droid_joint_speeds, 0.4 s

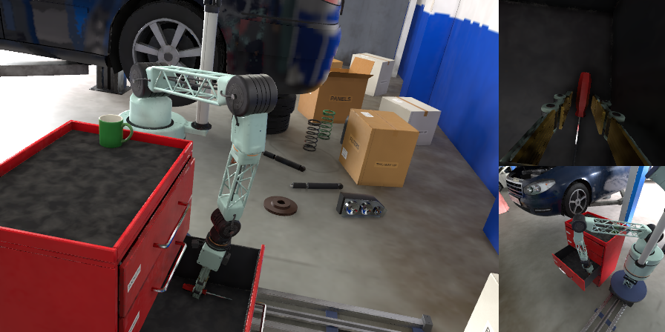R joints -44 74 117 -80 6 41, 430 340 29, -8 -21 -97, -99 11 6, 45. Torso joints 87. Camera 1754 537 1189, -91 -5 -42, -11 99 13

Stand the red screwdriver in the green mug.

[0.00, 0.00, 0.00, 0.10, 0.00, -0.10, 0.92, 0.000]
